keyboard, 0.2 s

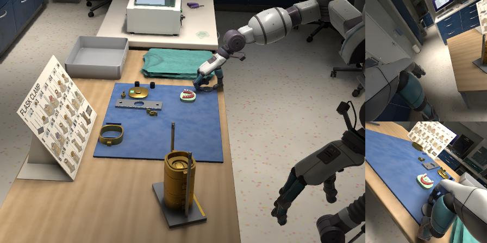R 155 1008 1833, -1 100 0, -95 -1 -32, 29, tips 24 24 133, 24 92 135, 9 54 92. L 302 697 757, -1 100 0, 91 1 41, 119, tips 22 14 152, 30 -130 154, 6 -130 154. Base. Camera 1019, 2 54 84, 100 -4 0

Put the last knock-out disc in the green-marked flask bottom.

R> f1
